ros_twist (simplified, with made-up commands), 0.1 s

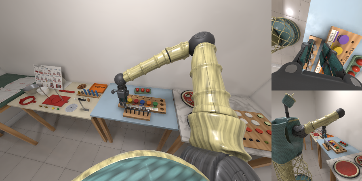R 637 -151 159, 0 0 -100, 82 -57 0, 32. Base. Head -24 41. Camera 127 -35 741, 69 -31 -66, -41 -91 0

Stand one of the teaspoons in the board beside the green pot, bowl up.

twist: {linear: {x: -0.001, y: 0.001, z: -0.098}, angular: {x: 0.07, y: -0.03, z: -0.09}}
gripper: {position: 0.032}
cmd_vel: {linear: {x: 0.000, y: 0.000}, angular: {z: 0.00}}
head: {pan: 0.00, tilt: 0.00}
